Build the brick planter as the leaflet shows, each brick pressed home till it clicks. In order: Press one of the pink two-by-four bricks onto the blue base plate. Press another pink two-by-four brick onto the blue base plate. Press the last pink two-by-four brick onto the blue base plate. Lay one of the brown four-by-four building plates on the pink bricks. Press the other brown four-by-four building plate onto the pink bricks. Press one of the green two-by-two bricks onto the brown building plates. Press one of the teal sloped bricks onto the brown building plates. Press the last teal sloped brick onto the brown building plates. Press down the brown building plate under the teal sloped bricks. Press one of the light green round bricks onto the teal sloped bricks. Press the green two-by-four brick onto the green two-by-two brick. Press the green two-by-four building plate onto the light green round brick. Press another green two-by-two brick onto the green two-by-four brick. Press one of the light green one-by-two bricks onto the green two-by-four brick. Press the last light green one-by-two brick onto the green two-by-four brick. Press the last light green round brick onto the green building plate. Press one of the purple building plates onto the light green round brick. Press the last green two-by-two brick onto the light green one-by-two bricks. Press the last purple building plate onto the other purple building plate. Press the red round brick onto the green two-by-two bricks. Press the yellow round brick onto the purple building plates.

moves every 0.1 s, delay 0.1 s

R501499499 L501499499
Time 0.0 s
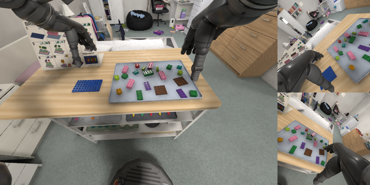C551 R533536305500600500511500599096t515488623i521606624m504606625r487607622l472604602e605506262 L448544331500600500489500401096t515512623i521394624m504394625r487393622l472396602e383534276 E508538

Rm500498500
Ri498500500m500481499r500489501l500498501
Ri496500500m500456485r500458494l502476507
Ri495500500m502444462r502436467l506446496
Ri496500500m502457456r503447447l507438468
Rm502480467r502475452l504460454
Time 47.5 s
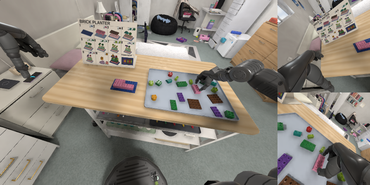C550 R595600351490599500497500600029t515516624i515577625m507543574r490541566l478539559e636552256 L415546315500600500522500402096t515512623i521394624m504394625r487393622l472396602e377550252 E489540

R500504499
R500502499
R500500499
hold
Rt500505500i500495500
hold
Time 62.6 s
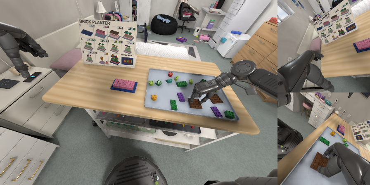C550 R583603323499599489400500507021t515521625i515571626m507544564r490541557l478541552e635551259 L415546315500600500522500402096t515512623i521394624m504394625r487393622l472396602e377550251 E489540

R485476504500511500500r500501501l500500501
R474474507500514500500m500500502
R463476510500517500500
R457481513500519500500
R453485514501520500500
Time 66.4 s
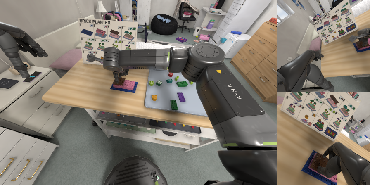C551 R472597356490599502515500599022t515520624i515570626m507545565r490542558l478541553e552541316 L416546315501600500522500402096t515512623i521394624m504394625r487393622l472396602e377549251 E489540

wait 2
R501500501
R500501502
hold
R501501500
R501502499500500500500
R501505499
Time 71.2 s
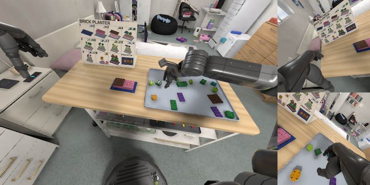C551 R543592345489599500502500600030t515516624i515577625m506544574r490541566l479539560e618543289 L416546315501600500522500402096t515512623i521394624m504394625r487393622l472396602e377549251 E489540

R558500489500497500500e531512448
R558500489500497500500
R559501489500497500500
R559502489500497500500
R558502490500497500500
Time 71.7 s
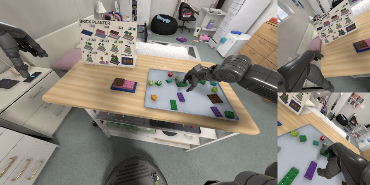C550 R573592341489599500497500600030t515516624i515577625m506544574r490541566l479539560e634549263 L416546315501600500522500402096t515512623i521394624m504394625r487393622l472396602e377549251 E489540

R558502489500497499500
R558503489499497499500
R559504489500497500500e504511465
R557505489500497500500e502511470
R551506490500497500500e501510476
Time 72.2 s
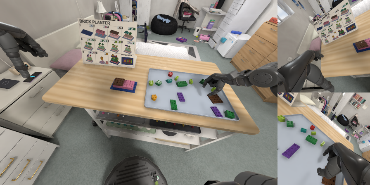C551 R602594337489599499492500600030t515516624i515577625m506544574r490541566l479539560e639555242 L415546315501600500522500402096t515512623i521394624m504394625r487393622l472396602e377549251 E489540

R542505491e500507484
R530507494500498499500
R519507496
R509504498
hold
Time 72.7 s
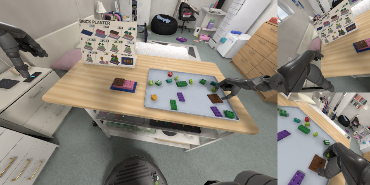C551 R618598334489599499488500599030t515516624i515577625m506544574r490541566l479539560e638558234 L415546315500600500522500402096t515512623i521394624m504394625r487393622l472396602e377550251 E489540

R499499499
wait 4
R498498499
R497498499
hold
hold
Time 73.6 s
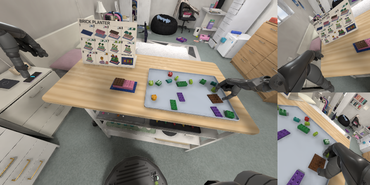C550 R618598334490599499488500599030t515516624i515577625m506544574r490541566l479539560e638558234 L415546315500600500522500402096t515512623i521394624m504394625r487393622l472396602e377549251 E489540

hold
R500505500
R500510501500499500500
R500514500
R499513500
R499510499
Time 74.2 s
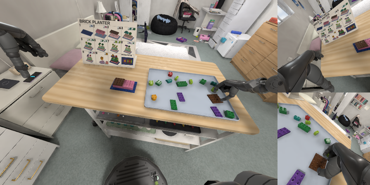C550 R618602334490599498488500599030t515516624i515577625m506544574r490541566l479539560e639558234 L415546315500600500522500402096t515512623i521394624m504394625r487393622l472396602e377550251 E489540

R499506499
R499503499
hold
hold
Rt500503500i500497500
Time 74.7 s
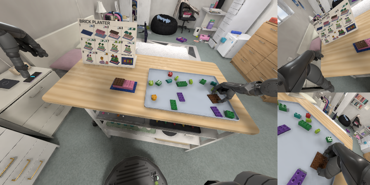C550 R618605334490599499488500599030t515516624i515577625m506544574r490541566l479539560e639558234 L415546315500600500522500402096t515512623i521394624m504394625r487393622l472396602e377550251 E489540

Rt500505500i500495500
hold
Rt500504500i500495500
Rt500504500i500495500
Rt500504500i500494500
Rt500504500i500494500
Rt500505500i500493500
Rt500505500i500492500
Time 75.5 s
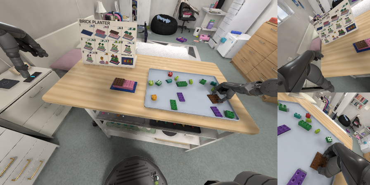C550 R618605334490599499488500599022t515521624i515572626m506543574r490541566l479539560e639558234 L415546315500600500522500402096t515512623i521394624m504394625r487393622l472396602e377550251 E489540

Rt500502500i500497499
R500500499t500505499i501492498l500500499
Rt501510498i502487497m500500497r500500497l500500497
Rt501515497i502482496l501500497
Rm500500497r500500497
Rm500500497r500500497l501501498
Rm500500497l501501498
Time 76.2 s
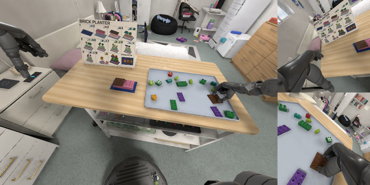C550 R618605335489599499488500599021t515521625i514570626m506544571r490541563l479539557e639558234 L415546315501600500522500402096t515512623i521394624m504394625r487393622l472396602e377550251 E489540

hold
Rm500500497r500500497l500500498
hold
R500499499m500500497l500500498
R500497499m500500497r500501497l500501498
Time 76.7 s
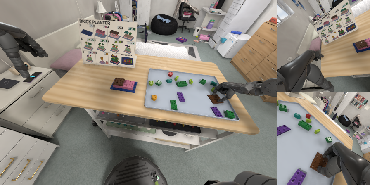C550 R618605335489599499488500599021t515521625i514570626m506544567r490541559l479540554e639558234 L415546315501600500522500402096t515512623i521394624m504394625r487393622l472396602e377550251 E489540

R500494499t500514497i502485496m500500497
R495490500t500510498i502489498m500501498l500501498
R487487502501501500500t500508498i501491498m500501500r499501500l500501500
R475485504500502500500l500500501
R463486506500503500500m500500502r500501501
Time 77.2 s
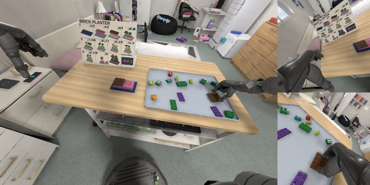C550 R615602335489599499488500599022t515520625i514569626m507545564r490542557l478542552e638557235 L415546315500600500522500402096t515512623i521394624m504394625r487393622l472396602e377550251 E489540

R451486508500503500500r500500501e501496521
R444487509500503500500t501510499i502490498e499494527
R440487510500503500500t501511498i502489497e498492534
R440488510500503500500t501512498i502488497m500500499r500501499l500500499
R439490510500503500500t501514498i502486497
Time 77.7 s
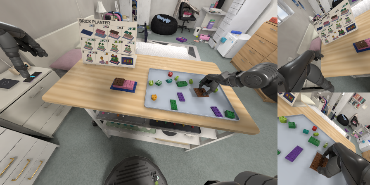C551 R590595339490599499494500600022t515520625i515569626m507544565r490542558l478541553e638554245 L416546315500600500522500402096t515512623i521394624m504394625r487393622l472396602e377549251 E489540

R439491509500503500500t501515497i502485496m500501498r500501498
R440492509500504500500t500517497i502484496l500501499
R440492509500504500500e481482553
R440492510500504501500t501516497
R441492510501503500500
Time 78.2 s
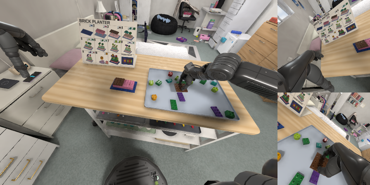C551 R560592343490599499500501600022t515520625i514569626m507545563r490543556l478542551e631547269 L416546315500600500522500402096t515512623i521394624m504394625r487393622l472396602e377549251 E489540

R440494509501503500500t501514497i502486496
R438495509500503500500t501513497i502487497m500500499
R439495509500504501500t500509498i501491498m500499500e452486549
R440496509500504501500m500499501r500500501l501499501e449486544
R439497509501504500500m500499502r500499502e446486540
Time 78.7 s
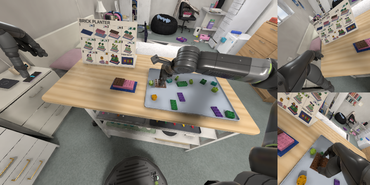C551 R531590348489599500506500600022t515520625i514569626m507545563r490543556l478542551e612540294 L416546315500600500522500402096t515512623i521394624m504394625r487393622l472396602e377549251 E489540

R439499509501503500500m500500502l501499502
R440500510501503500500m500500502
R440502510500503500500
R445505509500503500500e442500521
R452508507500503500500e450502515
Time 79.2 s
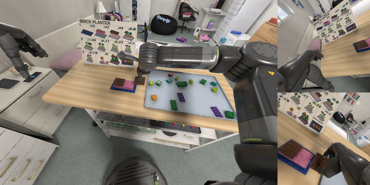C551 R501591352490599501511500599022t515520625i514569626m507544565r490542558l478541553e584536311 L416546315501600500522500402096t515512623i521394624m504394625r487393622l472396602e377549251 E489540

R466510505t501511499i502490498e463503509
R479512503501502501500t501512498i502489497m500500499l500500499
R491509502t501513498i502488497r500501499
R498505500t500509498i501491498
hold
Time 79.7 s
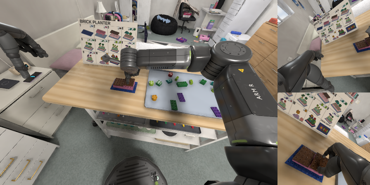C550 R487596354490599502515500599022t515520625i515569626m507544565r490542558l478541552e567538315 L416546315501600500522500402096t515512623i521394624m504394625r487393622l472396602e377549251 E489540

R501499499m500500501r500500501l501500501
Rr500499501
hold
hold
R502499499
R503499499
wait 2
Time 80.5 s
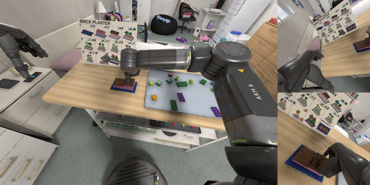C550 R488596354489599502515500599022t515520625i515569626m507544565r490542558l479541553e568539315 L416546315501600500522500402096t515512623i521394624m504394625r487393622l472396602e377550251 E489540

hold
R501500500
R500501500
R500503500
R500505500
R500504500
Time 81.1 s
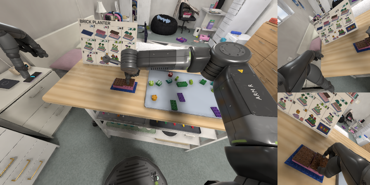C550 R488597354489599502515500599022t515520625i515569626m507544565r490542558l479541553e567539315 L416546315501600500522500402096t515512623i521394624m504394625r487393622l472396602e377550251 E489540

R499503500
R499501499
R500503499
R501505499
R501509499
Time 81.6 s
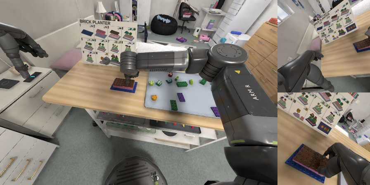C550 R487599355489599502515500599022t515520625i515569626m507544565r490542558l479541553e567540316 L416546315501600500522500402096t515512623i521394624m504394625r487393622l472396602e377550251 E489540

R501513499502501499500t501511499i502490498
R501516498505501498500t501512498i502489497m500500499r500501499l500500499
R501517498505500498500t501514498i502488497
R501517498t501515498i502486497m500501498r499501498l500501498
R502516500496499500500t501517497i502485497
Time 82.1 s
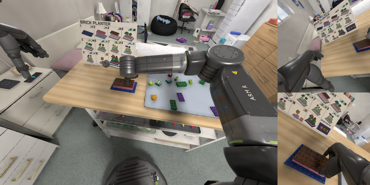C550 R486600356490599508515494599022t514519624i515569625m507544565r490543558l479541552e565542317 L415547315501600500522500402096t515512623i521394624m504394625r487393622l472396602e377550252 E489540

R502516502490499501500
R502516503486499502500m500500499
R502516502485498501500t501517497r500500499
hold
R500515497495499500500
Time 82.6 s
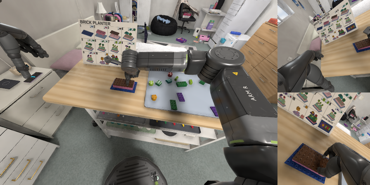C550 R487600357488599495514506599024t515517625i515567625m507545563r489543556l478542551e566543317 L415547315501600500522500402096t515512623i521394624m504394625r487393622l472396602e377550252 E489540

R500515495501500499500e498502501
R500515494505500498500
R500515493508500497500
R500515494508501497500
R500515496505501498500
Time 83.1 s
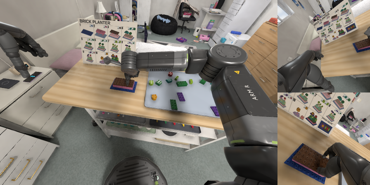C550 R487600356489599502515500599023t515518625i515568626m507545563r490543556l478542551e566541316 L416546315501600500522500402096t515512623i521394624m504394625r487393622l472396602e377550252 E489540

R501515499
hold
hold
R501507500498499499500t502514498i503486496m500500501r500500501
R502500501496499500500t501507499i501494498m500499505r500498503l501498502
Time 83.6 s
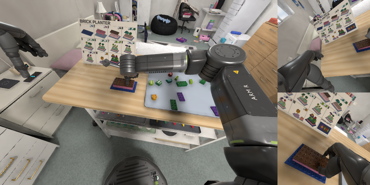C550 R486600355489599505515496599022t514520624i514569626m507545563r490543556l478542551e566541317 L416546315501600500522500402096t515512623i521394624m504394625r487393622l472396602e377550252 E489540

R501497501t501499500i501504499m500499509r500498505l500499505
R501495499499500500500t500497500i500508500m499501508r500498508l501498505
R501490498t500496500i500509500m499500506r500499507l500499504
R503486498t500499500i500503500m500499503l500500502
R514483500500505499500i500499500m500499502l500500502e506489497
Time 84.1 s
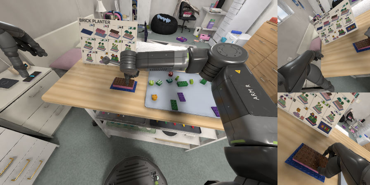C551 R487598354490599501515500599027t515518624i515576626m506545572r490540564l479540556e567540315 L416546314501600500522500402096t515512623i521394624m504394625r487393622l472396602e377549251 E489540

R527483503499510499500i500497500r500500501e513489496
R542486505499514498500m500500501l500500502e522490494
R551492505498516498500e528495493
R556496505498517497500e529497492
R557500506498517497500l501499501e528501492
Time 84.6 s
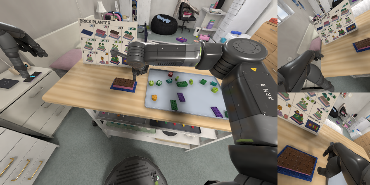C551 R501592356492600502531501595025t515519624i515575625m506543574r490540566l478540559e575536313 L416546315501600500522500402096t515512623i521394624m504394625r487393622l472396602e377549251 E489540

R556503506498517497500e528502491
R555506506498517497500e526503491
R549508505499515496500e521503492
R541511504499512496500
R528511503500509498500
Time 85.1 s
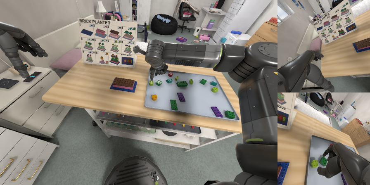C551 R528594360497600500557501582025t515519624i515575625m506543574r490540566l479539560e588536309 L416546315501600500522500402096t515512623i521394624m504394625r487393622l472396602e377549251 E489540

R517511501500507499500
R507507500500504499500
hold
hold
hold
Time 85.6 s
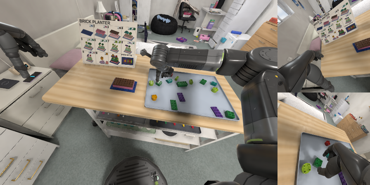C551 R536598361500600500565500576025t515519624i515575625m506543574r490540566l479539560e591538308 L416546315501600500522500402096t515512623i521394624m504394625r487393622l472396602e377549251 E489540

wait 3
R500500499
hold
hold
R500499499
hold
R500500499
R501505499
R501510499500499500500
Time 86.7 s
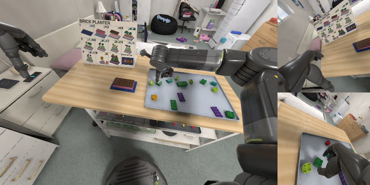C551 R536598361500600500565500576025t515519624i515575625m506543574r490540566l479539560e591539308 L416546315501600500522500402096t515512623i521394624m504394625r487393622l472396602e377549251 E489540

R501514499
R501515500
R500512500
R500508499
hold
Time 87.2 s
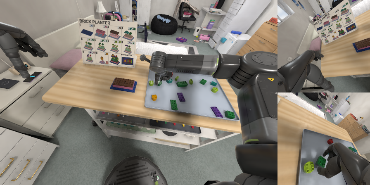C551 R536605361500600500564500577025t515519624i515575625m506543574r490540566l479539560e591542309 L416546315501600500522500402096t515512623i521394624m504394625r487393622l472396602e377549251 E489540

hold
hold
Rt500505500i500495500
hold
Ri500495500
Rt500504500i500495500
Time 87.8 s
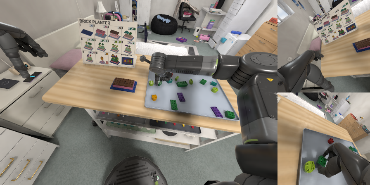C551 R536606361500600500564500577019t515523624i515571626m506543574r490540566l479539560e591542309 L416546315501600500522500402096t515512623i521394624m504394625r487393622l472396602e377549251 E489540

Rt500504500i500495500
Rt500504500i500494500
Rt500506499i501492498
Rt501520494i503479493m500500497r500501498l500501498
Rt504534487i506467486r500500497l501500497
Rt504537484i506466484m500500497
Rt504538484i507464483m500500497r500500497l501500497
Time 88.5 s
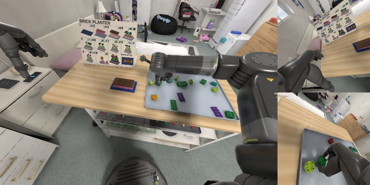C551 R536606361500600500564500577014t515526624i515566625m506543572r490540564l479539558e591542309 L416546315501600500522500402096t515512623i521394624m504394625r487393622l472396602e377549251 E489540

Rm500500497r500500497
Rm500500497l500500498
Rm500500497r500500497l500500498
hold
Rm500500497r500501497l500501498
R501495499
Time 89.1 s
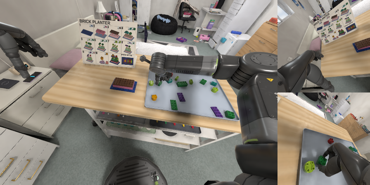C551 R536606361500600500564500577013t515527624i515566625m507543567r490540560l479539554e591542309 L416546315501600500522500402096t515512623i521394624m504394625r487393622l472396602e377549251 E489540

R500491499m500500497r500501498l500501498
R500483499500498500500
R499477499500496500500e500487498
R497465499500494500500m500501499r500501499l500501499e502482496
R494455499500492500500e502479495
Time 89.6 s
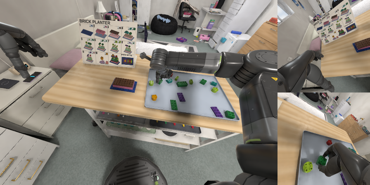C551 R536600361500600500562500578013t515527624i515566625m507543564r490541557l478541552e592540308 L416546315501600500522500402096t515512623i521394624m504394625r487393622l472396602e377549251 E489540

R486448498500490500500e496478497
R478447496500489500500m500501500r499501499e490477499
R467452495500489500500e481479503
R457462494500489500500e471481507
R449478493500489500500e464487510
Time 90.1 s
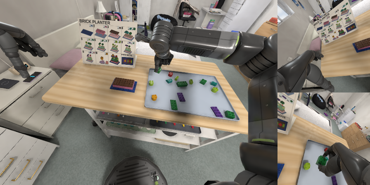C551 R527577360500600500549500587014t515527624i515566625m507545563r490542556l478542551e589529307 L416546315501600500522500402096t515512623i521394624m504394625r487393622l472396602e377549251 E489540

R444491493500489500500e460492511
R444507493500489500500e459502512
R446518493500489500500e462507511
R452529493500489501500e467513510
R459538494500489501500
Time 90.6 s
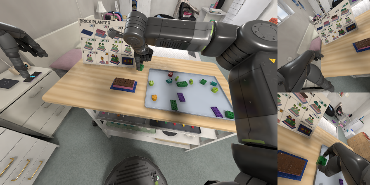C551 R501574356501600500531500595014t515527624i515566625m507545563r490542556l478542551e570526312 L416546315501600500522500402096t515512623i521394624m504394625r487393622l472396602e377549251 E489540

R470539495500490501500
R481537497501492500500
R491529498501494501500
R497520498500495501500
R501510499
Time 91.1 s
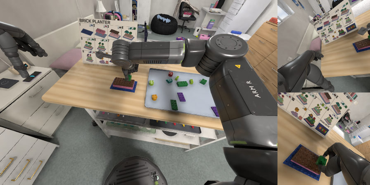C551 R487592354501600500516500599014t515527624i515566625m507545563r490542556l478542551e561535315 L416546314501600500522500402096t515512623i521394624m504394625r487393622l472396602e378549251 E489540

hold
R501500499
hold
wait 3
R502498500
hold
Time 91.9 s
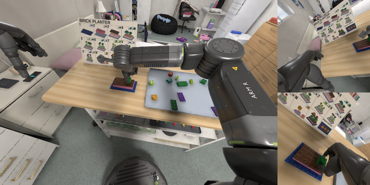C551 R486595354500600499514501599014t515527624i515566625m507545563r490542556l478542551e561537315 L416546314501600500522500402096t515512623i521394624m504394625r487393622l472396602e377549251 E489540

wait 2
R501500499
R501501499
R501502499
R501502499
R501503499
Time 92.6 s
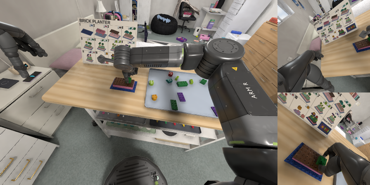C551 R487596354500600499514501599014t515527624i515566625m507545563r490542556l478542551e561537315 L416546314501600500522500402096t515512623i521394624m504394625r487393622l472396602e377549251 E489540

R501504499e498499500
R501505499
R501506499
R501508499
R501510499
